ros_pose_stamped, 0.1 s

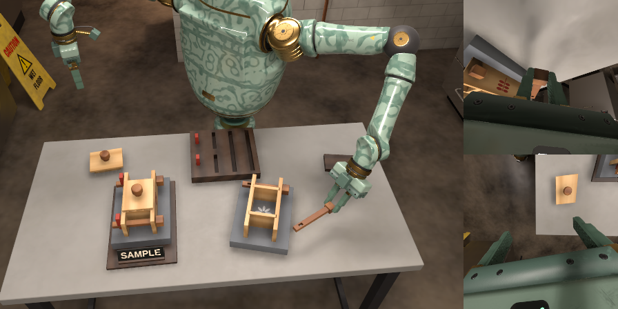R 480 -236 1169, 0 0 -100, 51 86 0, 110. L 240 574 946, 50 -14 -86, 28 96 1, 25. Base. Camera 995 819 1968, -52 -43 -74, -64 77 0
right_pose: {position: {x: 0.4804, y: -0.2361, z: 1.1693}, orientation: {x: 0.263, y: 0.965, z: -0.001, w: 0.000}}
right_gripper: {position: 0.1100}
left_pose: {position: {x: 0.2404, y: 0.5739, z: 0.9462}, orientation: {x: 0.135, y: 0.954, z: -0.034, w: 0.267}}
left_gripper: {position: 0.0247}
base: {forward: 0.0000, left: 0.0000, turn_left: 0.000}

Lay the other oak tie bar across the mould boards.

right_pose: {position: {x: 0.4809, y: -0.2360, z: 1.1691}, orientation: {x: 0.263, y: 0.965, z: -0.001, w: 0.000}}
left_pose: {position: {x: 0.2722, y: 0.5943, z: 0.9488}, orientation: {x: 0.268, y: 0.925, z: -0.071, w: 0.259}}
left_gripper: {position: 0.0000}
